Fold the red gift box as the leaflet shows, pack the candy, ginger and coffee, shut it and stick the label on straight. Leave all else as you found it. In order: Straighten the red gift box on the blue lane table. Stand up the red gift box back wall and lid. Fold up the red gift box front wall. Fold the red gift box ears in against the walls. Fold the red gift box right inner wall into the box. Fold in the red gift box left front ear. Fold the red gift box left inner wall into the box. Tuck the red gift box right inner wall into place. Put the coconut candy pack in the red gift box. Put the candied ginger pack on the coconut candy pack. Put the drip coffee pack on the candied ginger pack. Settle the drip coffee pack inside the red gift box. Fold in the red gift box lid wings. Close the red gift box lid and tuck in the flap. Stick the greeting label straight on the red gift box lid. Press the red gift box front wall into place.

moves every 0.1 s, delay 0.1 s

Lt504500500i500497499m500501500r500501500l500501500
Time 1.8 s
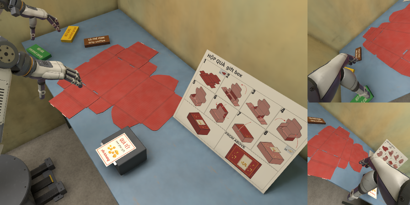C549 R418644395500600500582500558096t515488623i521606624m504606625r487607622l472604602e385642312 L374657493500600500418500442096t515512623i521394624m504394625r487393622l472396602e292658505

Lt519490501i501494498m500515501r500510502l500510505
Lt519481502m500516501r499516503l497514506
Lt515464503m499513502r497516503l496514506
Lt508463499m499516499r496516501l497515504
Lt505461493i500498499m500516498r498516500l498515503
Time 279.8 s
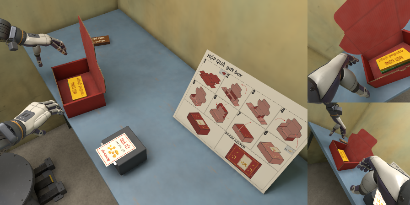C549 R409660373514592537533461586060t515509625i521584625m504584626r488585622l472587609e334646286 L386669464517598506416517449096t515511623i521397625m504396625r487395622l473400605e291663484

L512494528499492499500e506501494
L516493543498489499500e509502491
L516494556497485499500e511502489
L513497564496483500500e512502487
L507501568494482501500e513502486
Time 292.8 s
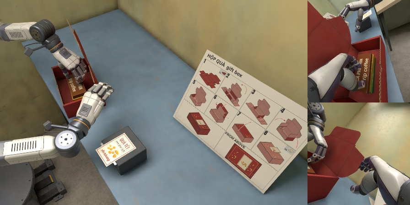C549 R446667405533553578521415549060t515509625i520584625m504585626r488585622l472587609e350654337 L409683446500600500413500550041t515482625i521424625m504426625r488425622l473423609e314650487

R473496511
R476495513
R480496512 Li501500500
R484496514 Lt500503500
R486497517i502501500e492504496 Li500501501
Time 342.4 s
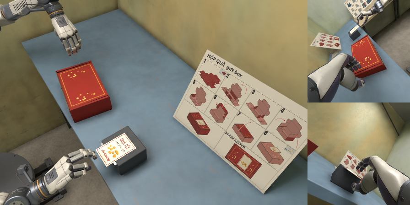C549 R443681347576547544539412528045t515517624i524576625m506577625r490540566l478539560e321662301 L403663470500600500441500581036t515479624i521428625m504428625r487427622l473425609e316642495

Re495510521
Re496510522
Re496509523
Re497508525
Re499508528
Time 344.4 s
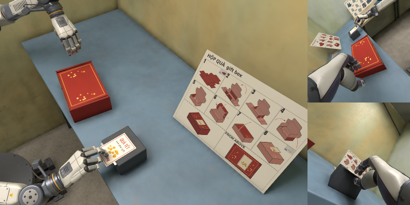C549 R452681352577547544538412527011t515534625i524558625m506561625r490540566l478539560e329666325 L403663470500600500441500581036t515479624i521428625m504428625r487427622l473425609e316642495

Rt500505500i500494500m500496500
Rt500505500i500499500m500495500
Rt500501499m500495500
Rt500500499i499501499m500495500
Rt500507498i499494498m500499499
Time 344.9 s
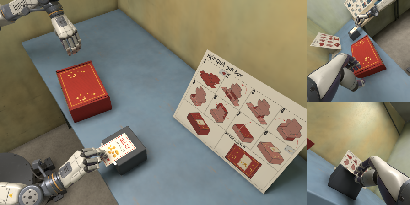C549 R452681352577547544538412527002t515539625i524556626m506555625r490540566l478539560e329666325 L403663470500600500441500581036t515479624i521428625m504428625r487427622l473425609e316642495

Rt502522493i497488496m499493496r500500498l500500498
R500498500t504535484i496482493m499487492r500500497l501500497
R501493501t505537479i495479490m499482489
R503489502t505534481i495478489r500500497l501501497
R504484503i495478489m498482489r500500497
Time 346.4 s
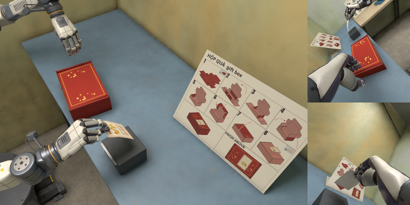C549 R456651361577547543539412527000t515545623i524553626m505554625r490541557l478541552e333661311 L403663470500600500441500581036t515479624i521428625m504428625r487427622l473425609e316642495

R473498545500504499500r500502499
R474498543500504500500
R473500542500503500500
R473501543500503500500e508497504
R473500544500503500500t506531483i494479489m500481488
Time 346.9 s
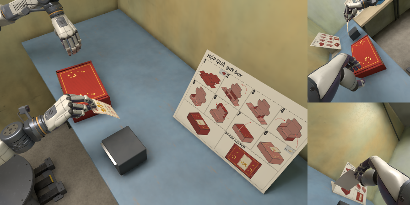C549 R444649381580546538539411525000t515545623i524553626m505554625r490543556l478542551e336654300 L403663470500600500441500581036t515479624i521428625m504428625r487427622l473425609e316642495

R474498544499503500500
R474499543499504500500
R474500543500504500500
R474501543500503500500e497513533
R475504544500502500500e497512534
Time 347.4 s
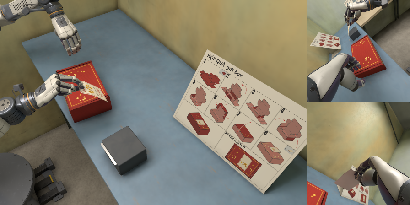C549 R431649403582546533541412523000t515545623i523553626m505554625r490543556l478542551e336659312 L403663470500600500441500581036t515479624i521428625m504428625r487427622l473425609e316642495

R478507544e496510535
R480512545e498507535
R481514544e498505534
R484513538e497505530
R491507522
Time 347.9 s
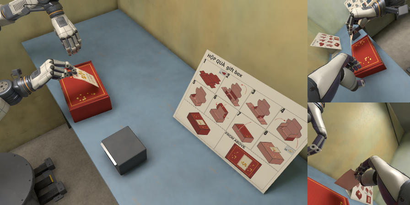C549 R420653425583546531541412522000t515545623i523553626m505554625r490543556l478542551e335664329 L403663470500600500441500581036t515479624i521428625m504428625r487427622l473425609e316642495

Rt506530483i495478488
hold
hold
hold
hold
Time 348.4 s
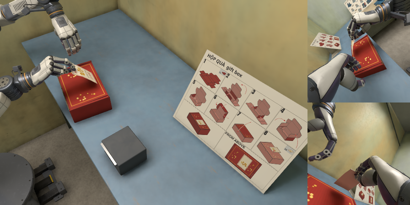C549 R417655430583546531541412522000t514544623i523553625m505554625r490543556l478542551e334664333 L403663470500600500441500581036t515479624i521428625m504428625r487427622l473425609e316642495

R502507501501501501500 L505502494500501500500
R504514501503501502500 L510503488500502500500
R504516500 L514504484500503500500
R501512499 L514504484500503500500
R496511498 L514504484500504500500
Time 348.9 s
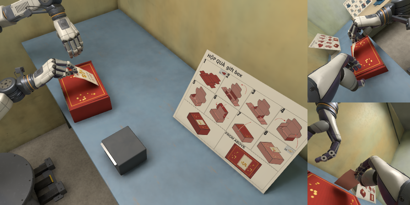C549 R418659430582547532543412519000t514544623i523553625m505554625r490543556l478542551e333665335 L406664467500600500443500582036t515479624i521428625m504428625r487427622l473425609e319642493

R492512497t506530484 L513504484500504500500
R491512495 L513503485500503500500
R491512495 L513504484500503500500
R492512496 L514504484500503499500
R493512497 L514504484500503499500
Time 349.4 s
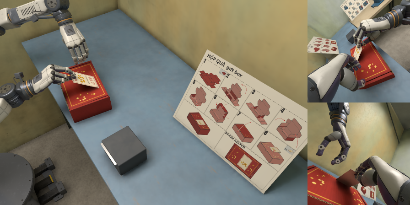C549 R415665429582547532543412519000t514544623i523553625m505554625r490543556l478542551e330666333 L413666459499600500448500586036t515479624i521428625m504428625r487427622l473425609e326640487

R494512498 L513504484500503500500
R495512498 L512503486500503500500
R496512498 L508502490
R497511498
R497507499
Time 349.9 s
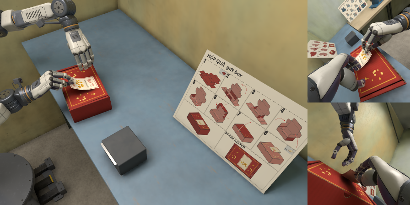C549 R412671427582547532543412519000t514544623i523553625m505554625r490543556l478542551e328667331 L419667452500600500452500588036t515479624i521428625m504428625r487427622l473425609e332637481

hold
Rt506529485i495477488
hold
hold
R501500500 L506503487
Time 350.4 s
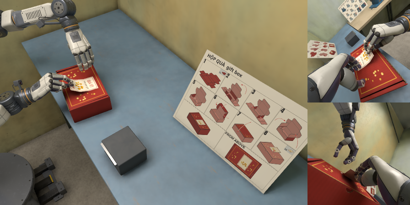C549 R412672427582547532543412519000t514544623i523552625m505553625r490543556l478542551e327667331 L419667452500600500452500588036t515479624i521428625m504428625r487427622l473425609e332637481

R501500500500501500500 L513506474
L517507465
L517508467
L513514473
L510521480
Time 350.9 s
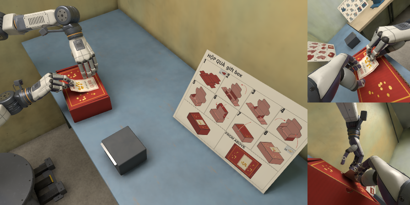C549 R412672427583547531543412519000t514544624i523552625m505553625r490543556l478542551e327667331 L425670440500600500452500588036t515479624i521428625m504428625r487427622l473425609e337636473

L505520490
L502516496
L500512500
L499513501
L499513501t500494499i500501500m500501500
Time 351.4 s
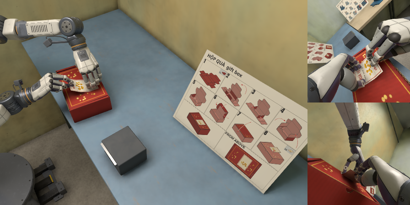C549 R412672427583547531543412519000t514544624i523552625m505553625r490543556l478542551e327667331 L427677435500600500452500588036t515480624i521428625m504428625r487427622l473425609e339636468

L499513501t500488499i500504500m500502500
Lt501483497i500507499m500503499
hold
Lt500486498m500502500
R502500500t503516494i498488495m500490495 Lt500494500i500499501m500500501
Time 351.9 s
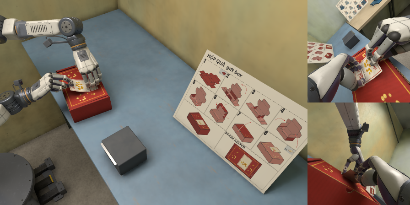C549 R412672427583547531543412519000t514544624i523552625m505553625r490543556l478542551e327667332 L427677435500600501452500588028t516476623i521434624m504430624r487427622l473425609e339635468

R502499500t499500500i500499500m500500501 Lt499501500i500496501m500498501
R502498500t500498500i500502500m500502500 Lt499504501i500495501
R503497501t500496500i500504500m500504500 Lt499505501i500494501m500496501
R503497500t500489499i501511499m500511499r500499502l500499501 Lt499506502
R502498500t500484499i500514499m501512500r500496504l500500503 Li500494502
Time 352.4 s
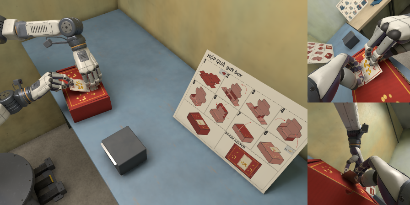C549 R412671427583547531543412519000t514541624i523554626m505555625r490543556l478542551e327667332 L427677435501600500452500588022t516470622i521435624m504432623r487427622l473425609e339636468

R500499499t501484499i500510500m501508500r500499505l500499504 Lt499506502
R498499498t500489499r500499503
R495499497t500494499m501501500r500501505l501498505 Lt499506501m500498501
R491499496t500499500l501498503
R485499494t499501500l501499503 Li500495501
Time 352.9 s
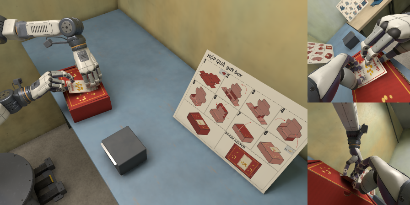C549 R412671427583547531543412519031t516521624i523567625m506566625r490541561l478540556e327667331 L427677435501600500453501588024t516472623i521434624m504430624r487427622l473425609e339636468

R480499491t499503500r500500502e490502487 Li500495501
R475499489t498505500l500500501
R470498486t498505499l500500501 Lt496504501
R472498487t497506499r500499501
R481498492t497506499
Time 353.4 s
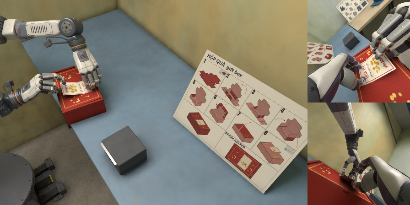C549 R403670423583546531542411519029t517523625i523567626m507566625r490541565l479539559e322668325 L427677434500600499453501588029t520474623i521431625m504429625r487427622l473425609e339636468

hold
Rt501501500
hold
hold
hold
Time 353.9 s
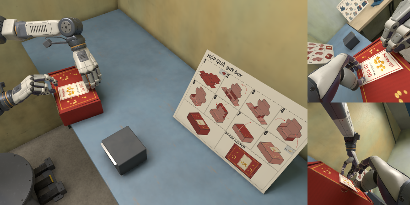C549 R398669421583547531543412519024t515528624i523567626m507566625r490540566l479539559e319669322 L427677434501600499452501588030t518474623i521430625m504428625r487427622l473425609e339636468

R503502501
R505502501
hold
R504502501
hold
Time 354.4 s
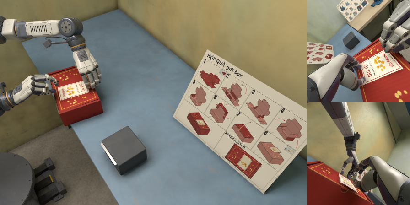C549 R399669421583547531543412519024t515528624i523567626m507566625r490540566l479539559e320669323 L427677434501600499452501588030t518474623i521430625m504428625r487427622l473425609e339636468

hold
hold
R492502497 L501505501
R482503494 L501497498
R475504492 L495491495
R474505492 L484486492
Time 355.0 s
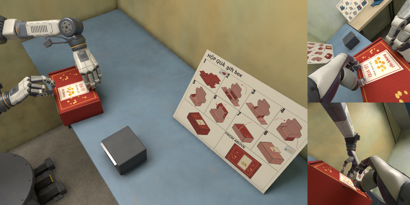C549 R395670419582547531543412519024t515528624i523567626m507566625r490540566l479539559e317669321 L427676434500600500452500588033t516477624i521429625m504428625r487427622l473425609e339635468

R475509493500499502500 L472489489t499501500i500499500
R479515496499497505500 L466496486t500501500
R486521499499496507500e496499490 L468504486
R492524501499496508500 L474510488e481516508
R497526504499497505500 L485514493e488508508
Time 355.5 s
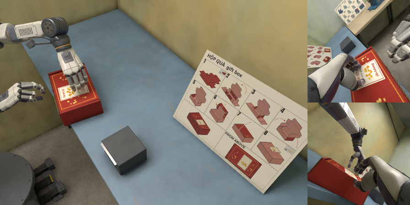C549 R384677417578553534548415522024t515528624i523567626m507566625r490540566l479539559e311670316 L414674428501600500452500588035t515478624i521428625m504428625r487427622l473425609e330644472

R501526507 L494514497e494502506
R505527509 L498513500e498502503
R507525508 L500510500
R505516505 L500510500
L500509500m500499501
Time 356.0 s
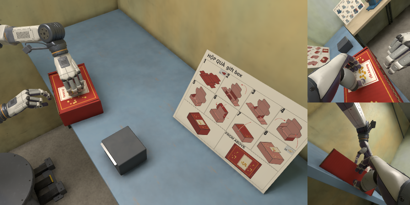C549 R385689420576555535550417523024t515528624i523567626m507566625r490540566l479539559e312670318 L411677426501600500452501588035t515479624i521428625m504428625r487427622l473425609e327646474

R501502500 L499503500
L498496500
L492491497m500498501
L487488494m500499500
L482494492
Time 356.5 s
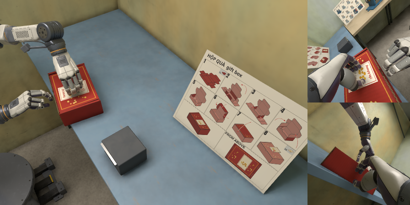C549 R386690421575555535550417523024t515528624i523567626m507566625r490540566l479539559e313670319 L409675425500600500452500588036t515479624i521428625m504427626r487427622l473425609e327646475

R500500500 L482502492m500501499
L488510495
L495513498
L499513500
L499511500
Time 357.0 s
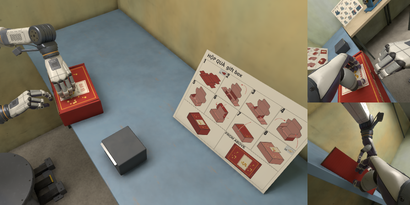C549 R386690421575555535550417523024t515528624i523567626m507566625r490540566l479539559e313670319 L403678423500600500452500588035t515479624i521428625m504428625r487427622l473425609e322650476

hold
L500508500
L500501500
L500492501m500499501
L501482507
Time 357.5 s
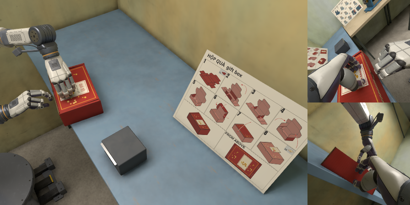C549 R386690420576555535550417523024t515528624i523567626m507566625r490540566l479539559e313670319 L403677423500600500452500588035t515479624i521428625m504428625r487427622l473425609e322650476

L502473515
L502473528
L501477536
L501486528
L501494513
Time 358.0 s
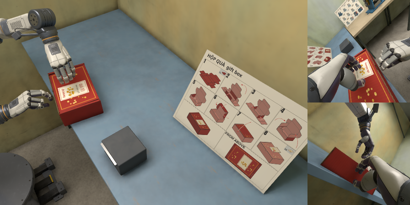C549 R386690421575555535550417523024t515528624i523567626m507566625r490540566l479539559e313670319 L404666434500600500452500588036t515479624i521428625m504427626r487427622l473425609e323646482

hold
hold
hold
hold
hold
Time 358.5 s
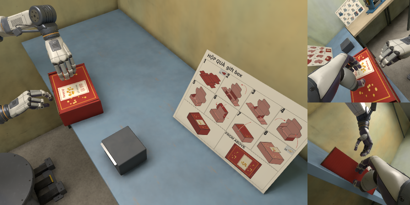C549 R386690420575555535550417523024t515528624i523567626m507566625r490540566l479539559e313670319 L404665436500600500452500588036t515479624i521428625m504427626r487427622l473425609e323645483

R498499500
hold
R498499500
hold
hold
R501501500 L500500501t500502500i500499500m500499500r500499500l500499500
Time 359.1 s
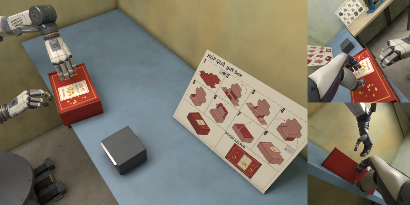C549 R385690421575555535550417523024t515528624i523567626m507566625r490540566l479539559e312670319 L404665436500600500452500588036t515479624i521428625m504427626r487427622l473425609e323645483

R505501502 L499496510t500513500i500487500m500487500r500487500l500487500
R509501505 L499491521500499500500t500525500i500475500m500481500r500475500l500480498
R511500507 L499488528500498500500t500530499i500469498m500473500r500475501l500478495
R512500507 L499488529500497500500t500523498i500478498m500477499r500482499l500485494
R514500507 L499489529m500485499r500490499l500489495
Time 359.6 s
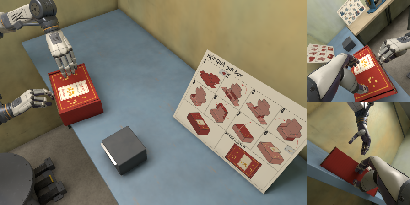C549 R388690422575555535550417523024t515528624i523566625m507566625r490540566l479539559e314670321 L404662444500600500451500587088t515505624i521400625m504404626r487402623l472404606e322643487

R515500506m500500501 L499489528500498500500t500504499r500493499
R514500506 L499489528500498500500
R512500506 L499489528500498500500
R509500504 L499488528500498500500
R505500502 L499489527500497500500
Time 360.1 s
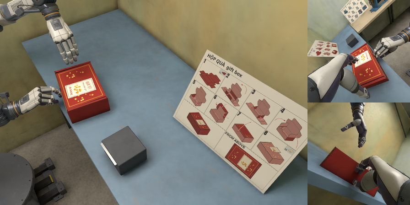C549 R395690425576555535550417523024t515528624i523566625m507566626r490540566l479539559e318670325 L403656458500600500448500585096t515512623i521394624m504394625r487393622l473397603e320640493

R497500498m500501500 L499493517
R490500495
R490501495
hold
hold
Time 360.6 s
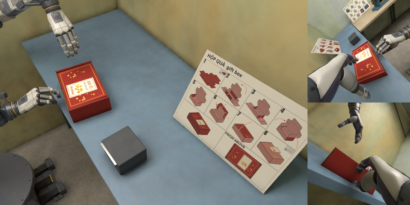C549 R393690424576555535550417523024t515528624i523567625m507567626r490540566l479539559e317670324 L403654463500600500446500584096t515512623i521394624m504394625r487393622l473397603e319638497

hold
R493489491t500493501i500506500m500506500
R487478480t500481501i500518500m500518500 L500500500
R490472471500499501500t500470500i500529500m500528500
R499473468499499501500t500470499i500531499m500533499
